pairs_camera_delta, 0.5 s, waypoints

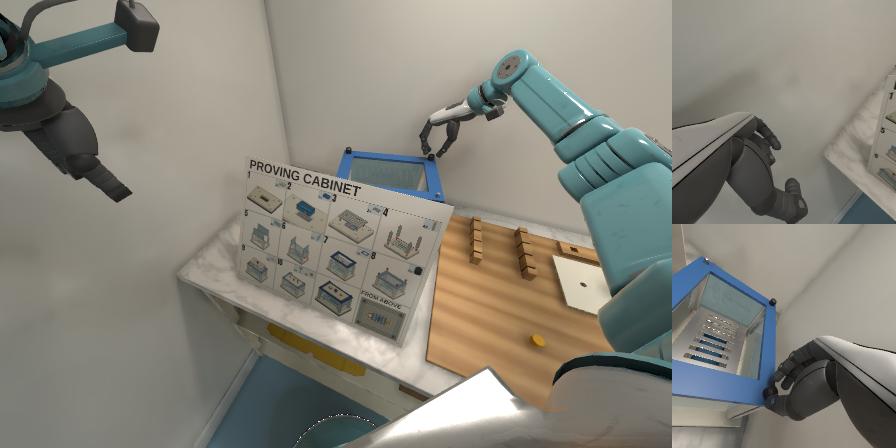R 276 -207 632, 0 69 73, -79 -45 43, 19, tips 16 30 125, 24 64 126, 6 63 125. L -269 -42 266, 1 70 72, 84 39 -38, 30, tips 16 -16 107, 16 -78 107, 6 -44 74. Base. Head -22 46. Camera 506, 0 -70 -72

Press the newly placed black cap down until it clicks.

R: position x=-18 y=-16 z=+5 rotation rx=+4.6 ry=+1.6 rz=-1.6 grip=+12 thumb thumb_x=-1 thumb_y=-6 thumb_z=+0 index index_x=+0 index_y=+6 index_z=+0 middle middle_x=+0 middle_y=+6 middle_z=+0 | L: thumb thumb_x=+0 thumb_y=+0 thumb_z=+0 index index_x=+0 index_y=+0 index_z=+0 middle middle_x=+0 middle_y=+0 middle_z=-1 | base forward=+0 left=+0 turn_left=+0.0
